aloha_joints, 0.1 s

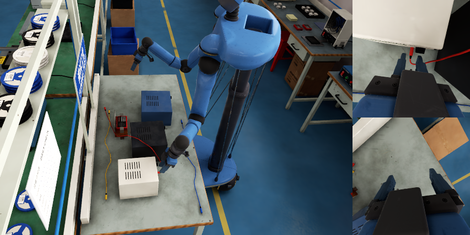R joints -11 27 97 -4 -102 9, 640 -126 185, 39 0 -92, 0 -100 0, 94. L joints 85 3 112 21 -102 -54, 190 614 86, 36 17 -92, 41 -91 -1, 30. Torso joints 665. Base. Camera -24 1513 1352, 14 -71 -69, -96 -27 9
[1.491, 0.059, 1.950, 0.363, -1.783, -0.951, 0.31, -0.188, 0.473, 1.695, -0.077, -1.776, 0.154, 1.00, 0.665, 0.000, 0.000, 0.000]

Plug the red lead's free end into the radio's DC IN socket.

[1.510, 0.064, 1.993, 0.371, -1.837, -0.948, 0.31, -0.188, 0.474, 1.694, -0.077, -1.775, 0.155, 1.00, 0.665, 0.000, 0.000, 0.000]
